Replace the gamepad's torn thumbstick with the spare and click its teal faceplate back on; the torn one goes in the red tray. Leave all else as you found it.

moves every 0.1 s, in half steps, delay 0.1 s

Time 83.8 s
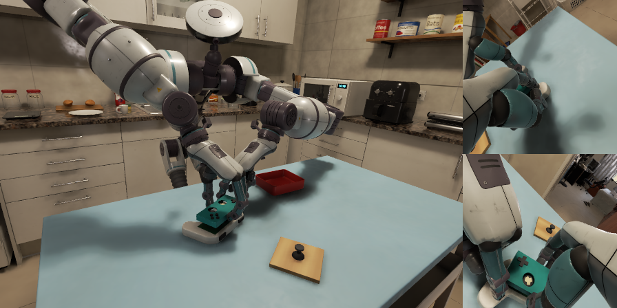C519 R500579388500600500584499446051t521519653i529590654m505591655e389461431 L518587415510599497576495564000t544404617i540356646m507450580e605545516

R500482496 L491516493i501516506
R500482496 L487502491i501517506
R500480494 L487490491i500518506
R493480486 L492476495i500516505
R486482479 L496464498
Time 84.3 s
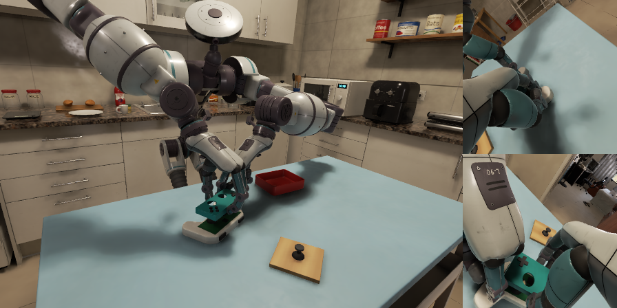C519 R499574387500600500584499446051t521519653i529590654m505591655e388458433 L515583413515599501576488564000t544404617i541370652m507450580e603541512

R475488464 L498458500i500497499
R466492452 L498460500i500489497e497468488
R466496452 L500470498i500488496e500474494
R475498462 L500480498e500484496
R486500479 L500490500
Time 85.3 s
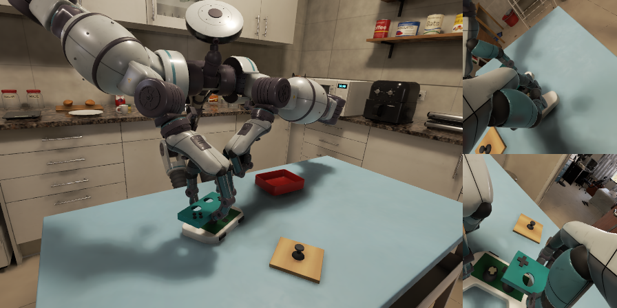C519 R492572375500600500584500446051t521519653i529590654m505591655e380463434 L515573413519598503575483563000t544404617i541364649m507450580e601533508

Lt496532528i495502503m500500527
Lt488577538i491509504m499468563
Lt481588527i492506503m499428566
Lt483575507
Lt488542496i498500500m499456512
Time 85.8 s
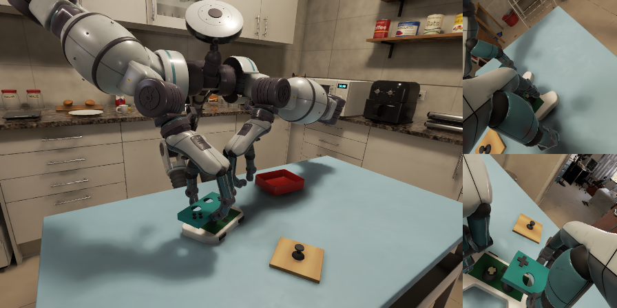C519 R492572375500600500584500446051t521519653i529590654m505591655e380463434 L515573413519598503576483563093t527494656i531369653m506392654e601533508

Lt494520496m500479500
Lm500487500
hold
R498496496 L500492498500502500500t500493501i500507501m500506500
R491490485500504500500 L498478496500506502500t500489501i500511501m500512499
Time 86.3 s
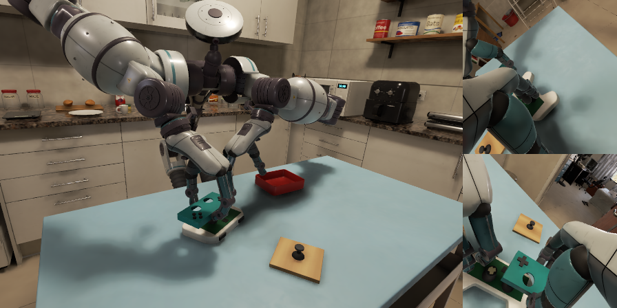C519 R492572375500600500584500446051t521519653i529590654m505591655e380463434 L515573413519598503576483563119t522513652i530371653m506370655e601533508

R478486468500512500500 L491472491498512502500t500487501i500512501m500511500
R462492445500520500500 L487480483496522504500t500488500i500510500m500508500
R453498429500524500500 L482492475496530506500t500489500i500510500m500508500
R448500422500526500500e504496500 L480500471496536506500t500489500i500511500m500510500
R455500427500526500500e510492499 L478500470496538506500t500489500i500511500m500511500
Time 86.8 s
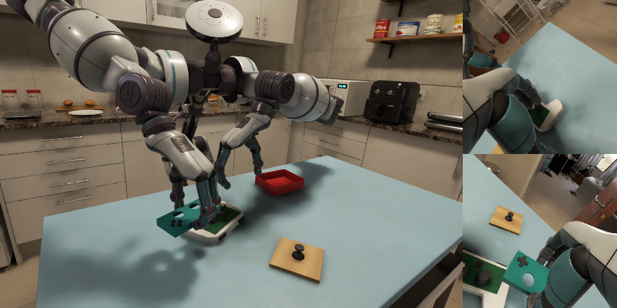C519 R481570360501600500573500432051t521519653i529590654m505591655e379464434 L511568408515599496589488544082t522492653i530391655m506389654e597533504

R464498444498520502500 L480500471497536508500t500489500i500511500m500511500
R478498468498512502500 L480500471499536508500t500490500i500511500m500511500
R491498487 L480498471499538508500t500491500i500511500m500511500
L478500472498538506500t500491500i500511500m500511500
L478502470498536506500t500491500i500511500m500511500e451498465
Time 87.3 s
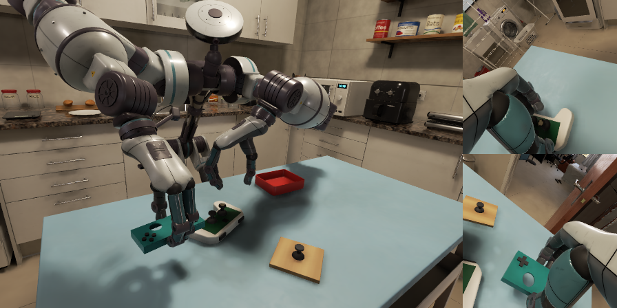C519 R476570351500600500566500425051t521519653i529590654m505591655e380463434 L506568400505599491599496510049t522477653i530409655m506406655e586537495

L480502469499536508500t500491500i500505500m500511500e449494466
L482506473501534508500t500492500i500505500m500505500
R500500500 L484514477500526504500t500497500i500503500m500505500
L489526485500516502500t500501500i500501500m499500500
L495526492500510500500t500494498i500505499m500504499
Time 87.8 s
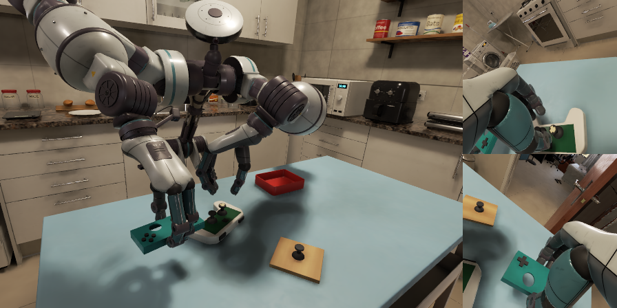C519 R476570351500600500566500425051t521519653i529590654m505591655e380463434 L501570393496599490599502485031t522468653i530417655m506416655e575537488

L500516498t500499500i500501500m500501500
Lt500496500i500502500
Lt501490498i500506498m500504499
Lt500501500i500499500m499500500
L498506502t499503500m500499500
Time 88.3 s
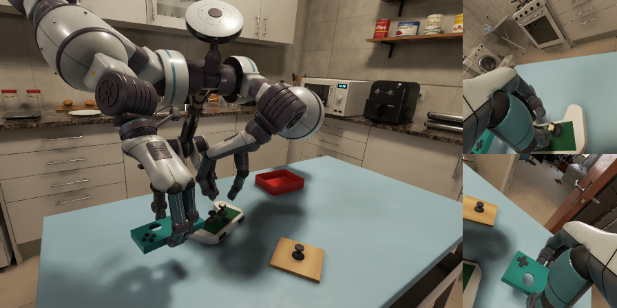C519 R476570351500600500566500425051t521519653i529590654m505591655e380463434 L501573393496599490598502482020t522461652i530422653m506420654e573538487

L498518506t499506501
L499528508
L501534508
L500534504
L500532502
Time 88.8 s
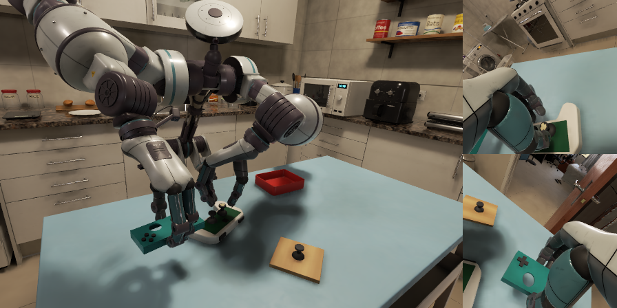C519 R476570351500600500566500425051t521519653i529590654m505591655e380463434 L500579394496599490598502482028t521466653i530418654m506418654e573541489

L500524500e502508504
Le504500502
hold
hold
hold
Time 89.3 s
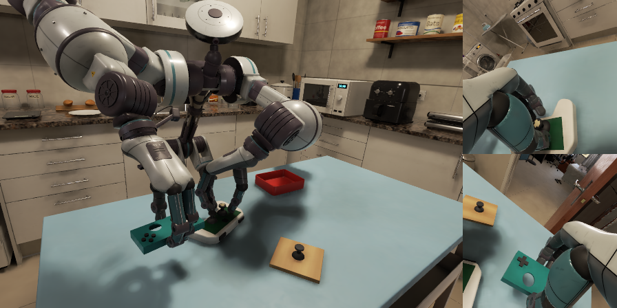C519 R476570351500600500566500425051t521519653i529590654m505591655e380463434 L500583394496599490598502482028t521466653i530418654m506418654e574543489

Lt500497500i500502500m500503500
Lt500496500i500504500m500505500
Lt500496500i500504500
Lt500497500i500504500m500505500
Lt500497500i500504500m500505500
Lt500497500i500504500m500505500
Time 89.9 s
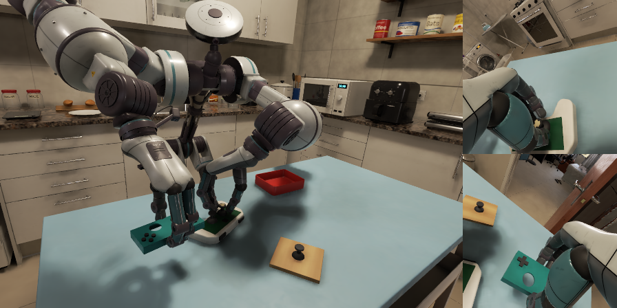C519 R476570351500600500566500425051t521519653i529590654m505591655e380463434 L500583394496599490598502482018t522462653i530422654m506424654e574543489

Lt500497500i500505500m500505500
Lt500497500i500505500m500505500
Lt500497500i500505500m500505500
Lt500496500i500505500m500505500
Lt500501500i500505500m500505500
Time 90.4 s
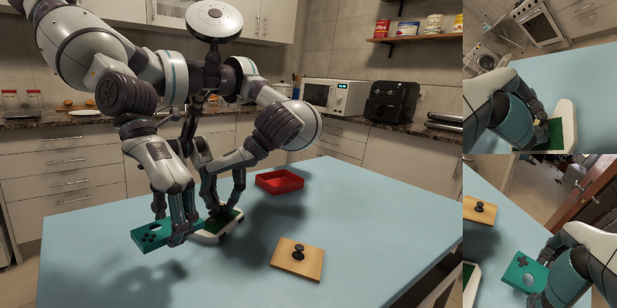C519 R476570351500600500566500425051t521519653i529590654m505591655e380463434 L500583394496599490598502482008t522458653i530429655m506431655e574543489

Lt500497499i500502499m500501499
Lt500492497i500504498m500501498
Lt501486496i499505497m500501498
Lt501488497
Lm500504498
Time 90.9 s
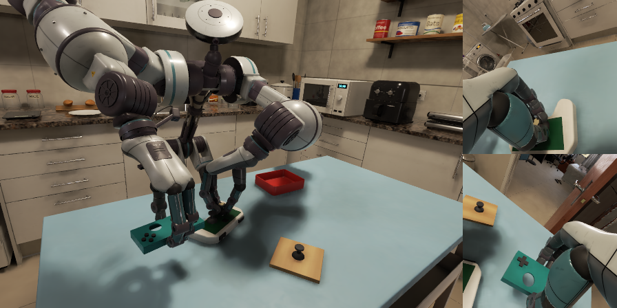C519 R476570351500600500566500425051t521519653i529590654m505591655e380463434 L500583394496599490598502482005t522456652i530431654m506432654e574543489

Li500507498
hold
hold
L500482500
L502460504t500494498i500504498m501503499
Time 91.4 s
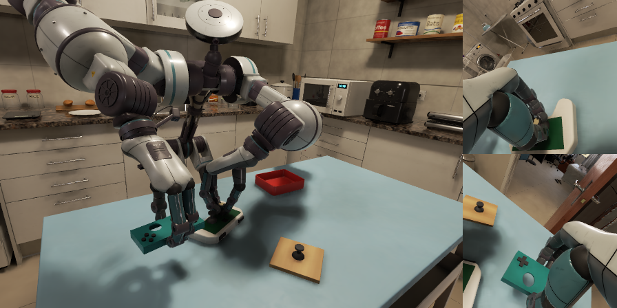C519 R476570351500600500566500425051t521519653i529590654m505591655e380463434 L500582394496599491598502482004t522456653i530431654m505432654e574543489

L515444519500498500500
L533442538500496500500
L552456556500492502500e573492545
L563476572502490502500t500492498i499505499e585504562
Rt503540490m501485495 L572492577502490502500t501491497i499506498m500504498e585514572
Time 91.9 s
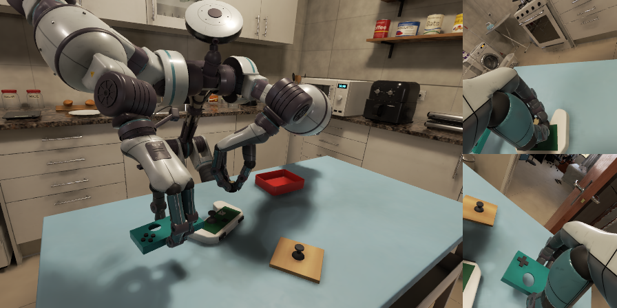C519 R476570351500600500566500425051t521519653i529590654m505591655e380463434 L508570404497599490599502486005t522456653i530431654m506432654e584540495

L572500579502490502500t501490497e582518576
L570502579502490500500e578516581
L570502579502492500500e572514581
L570500579502492500500e566512583
L572502579502490502500e562510588
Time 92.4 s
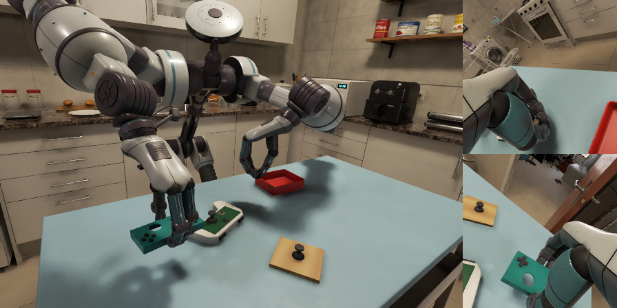C519 R476570351500600500566500425051t521518653i529590654m505591654e380463434 L529569427498599489600502496004t522456652i530431654m506432654e609544521

L572502579502490502500e559506592
L572504577502490500500e555506592
L568508575502490500500e547508591
L559520568502492502500e538508587
L542530547
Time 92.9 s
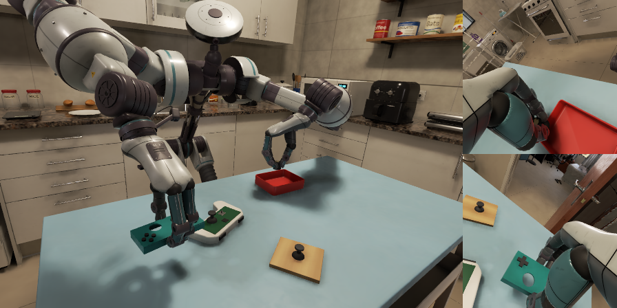C519 R476569351500600500566500425051t521518653i529590654m505591654e380463434 L547571448498599489600502505004t522456652i530431654m506432654e623546546

L524538524502498500500
L509526507
hold
hold
hold
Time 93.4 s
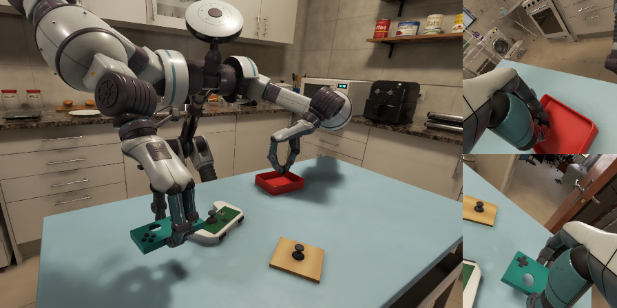C519 R476570351500600500566500425051t521518653i529590654m505591654e380463434 L550576451498599490600502506004t522456652i530431654m506432654e624548551

L498516498
L496532494502498500500
L498540496
L500538498
L500536500
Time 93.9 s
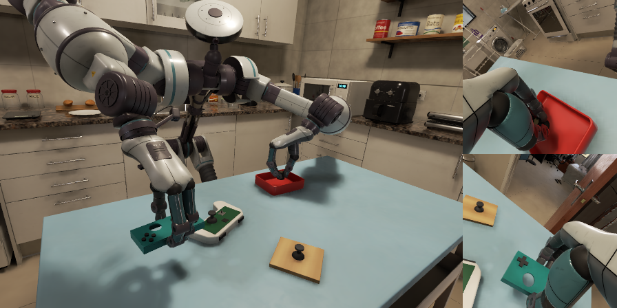C519 R476570351500600500566500425051t521518653i529590654m505591654e380463434 L549583450499600491600502507004t522456652i530431654m506432654e623551551

L500530500
L500518500
hold
hold
hold
Lt500495499i500503499m500502499
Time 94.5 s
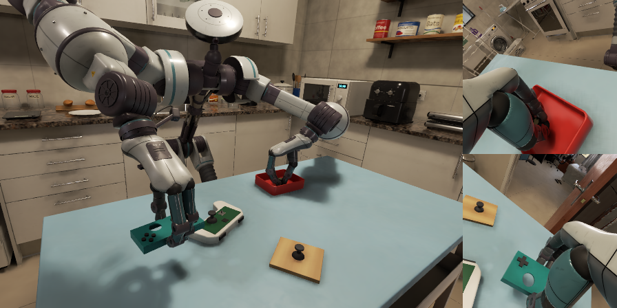C519 R476570351500600500566500425051t521518653i529590654m505591654e380463434 L549588450499600491600502507004t522456652i530431654m506432654e622554552

Lt500501500i500501500m500501500
Li500499500m500499500
hold
Lt500500499i500498500m500498500
Lt500501500m500498500
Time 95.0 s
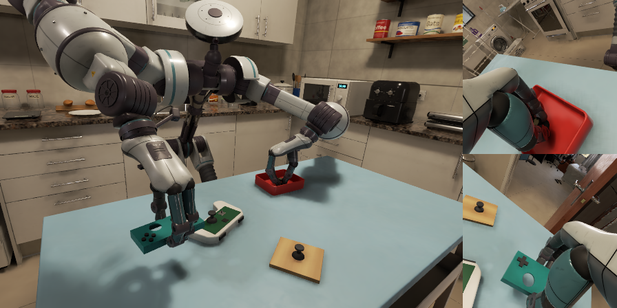C519 R476570351500600500566500425051t521518653i529590654m505591654e380463434 L549588450499600491600502507007t522458653i530429654m506431654e622554552

Lt500505500i500494500m500494500
Lt500510501i500489500m500488500
hold
Lt500505500
Lt500501500
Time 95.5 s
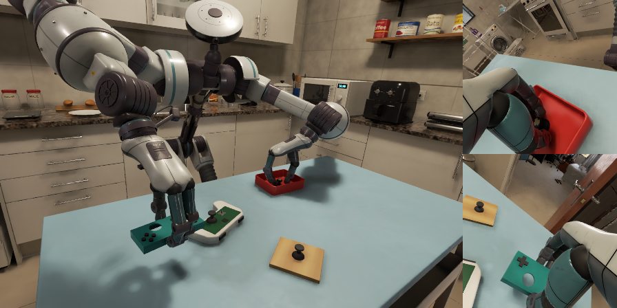C519 R476570351500600500566500425051t521518653i529590654m505591654e380463434 L549588450499600491600502507028t522467653i530418654m506418655e622554552

Lt500499500
L500488500
L500466500e508478495
L499444492
L499430480
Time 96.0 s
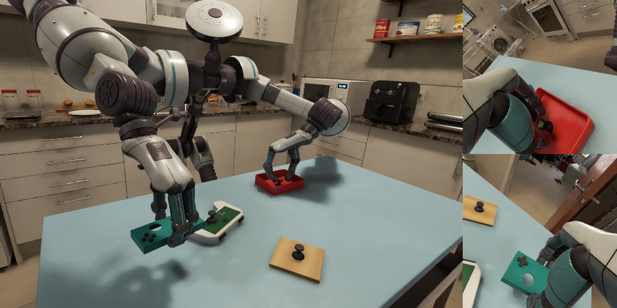C519 R476570351500600500566500425051t521518653i529590654m505591654e380463434 L549583450499600490600502507028t522466653i530418654m506418655e623552551

L495440454500498500500
L494464420500494500500
L491484398500492500500
L490494390500492500500e460482415
L492498388498492498500e456480417
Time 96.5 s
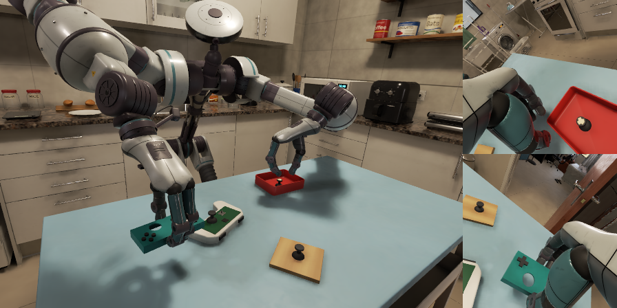C519 R476570351500600500566500425051t521518653i529590654m505591654e380463434 L548572429498600491599503512028t522466653i530418654m506418655e616545532

L492500388498492498500e450482417
L490500388498492498500e444482418
L490502388498494498500e440482420
L492500388498492498500e436478420
L492502388498492498500e430474423
